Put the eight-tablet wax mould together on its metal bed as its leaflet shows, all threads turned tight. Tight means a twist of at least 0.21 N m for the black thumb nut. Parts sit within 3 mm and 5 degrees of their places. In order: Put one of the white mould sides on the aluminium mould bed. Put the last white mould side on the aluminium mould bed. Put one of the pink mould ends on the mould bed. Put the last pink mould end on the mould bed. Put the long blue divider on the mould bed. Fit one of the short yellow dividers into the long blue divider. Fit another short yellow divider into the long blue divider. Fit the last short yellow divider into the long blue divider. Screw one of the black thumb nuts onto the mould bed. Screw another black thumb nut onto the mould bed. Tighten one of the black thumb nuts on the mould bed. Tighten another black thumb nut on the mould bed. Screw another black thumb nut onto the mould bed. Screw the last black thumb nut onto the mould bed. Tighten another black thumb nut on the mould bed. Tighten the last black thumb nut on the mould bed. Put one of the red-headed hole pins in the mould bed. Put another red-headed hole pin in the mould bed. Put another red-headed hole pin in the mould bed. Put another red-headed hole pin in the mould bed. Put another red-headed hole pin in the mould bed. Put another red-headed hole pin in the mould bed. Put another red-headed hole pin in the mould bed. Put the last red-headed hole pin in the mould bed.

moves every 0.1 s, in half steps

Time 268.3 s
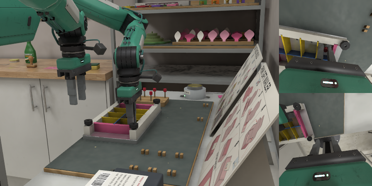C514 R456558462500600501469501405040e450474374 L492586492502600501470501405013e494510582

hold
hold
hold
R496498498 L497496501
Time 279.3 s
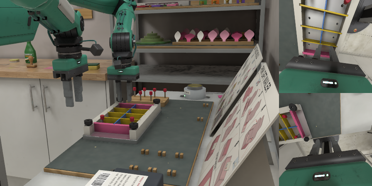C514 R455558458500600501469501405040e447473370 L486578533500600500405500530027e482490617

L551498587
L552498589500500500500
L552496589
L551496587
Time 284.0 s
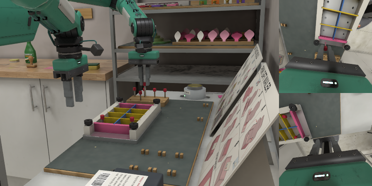C514 R455558458500600501469501405040e447473370 L503566540500600500405500531013e476480626

L475498395
L476500394
L477502395e561522412
L477510399
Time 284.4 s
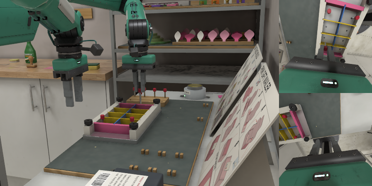C514 R455558458500600501469501405040e447473370 L499567517500600500405500531013e489486608

L480522407
L484542437
L491552470498500499500
L496544491
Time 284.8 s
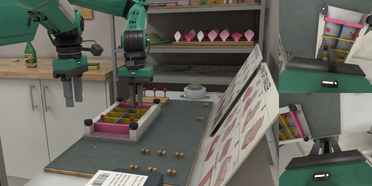C514 R455558457500600501469501405040e447473370 L496576505500600500405500531013e495493595

L498528499
L497512501
hold
hold
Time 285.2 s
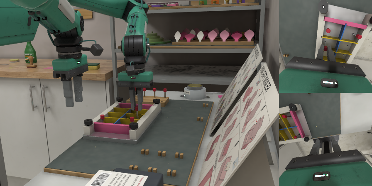C514 R455558458500600501469501405040e447473370 L496579505500600499405500531013e495495594

hold
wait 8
L500506500502500501500
L500512500501500503500
L498514499
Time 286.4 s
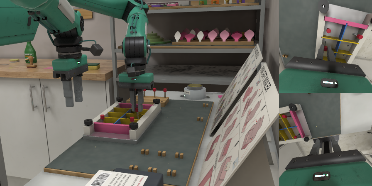C514 R455558458500600501469501405040e447473370 L496581505499600500405499531013e495496593

L497514501
L497514501
L498512499
L498506499
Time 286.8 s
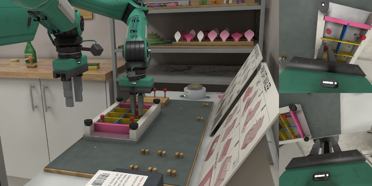C514 R455558458500600501469501405040e447473370 L496584505499600500405499531013e495498593

hold
hold
hold
hold
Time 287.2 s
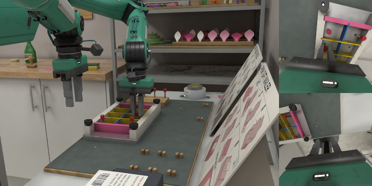C514 R455558458500600501469501405040e447473370 L496584505499600500405499531013e495498593

hold
L497498501500500500517
hold
hold
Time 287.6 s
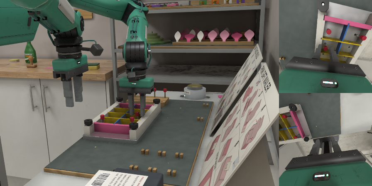C514 R455558458500600501469501405040e447473370 L496584506499600500405499531030e495498593

hold
L498496499
L498486499
L498478504e504486502
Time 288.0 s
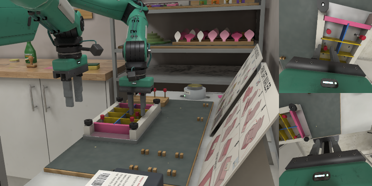C514 R455558458500600501469501405040e447473370 L496583505499600500405499531030e495497593

L500472530e496476525
L501472557e481474551
L501480582e467472573
L502490597501500498497e458472582
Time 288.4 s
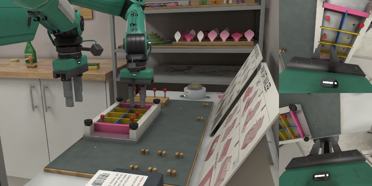C514 R455558458500600501469501405040e447473370 L497578517499600500405499531030e491492604

L501498603e451474583
L502498601e446474580
L503498599e441474575
L500498600e439470571
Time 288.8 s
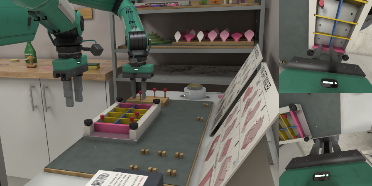C514 R455558458500600501469501405040e447473370 L498578539499600500405499531027e478486622

L500498600e437468566
L502496601501500498500
L502498601
L501498594
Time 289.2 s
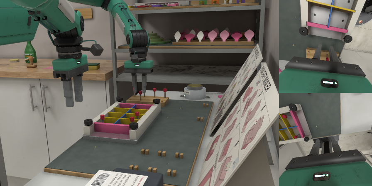C514 R455558458500600501469501405040e447473370 L498578562500600500405500531027e463479636

L502498581
L500498564
L499498543
L500496525
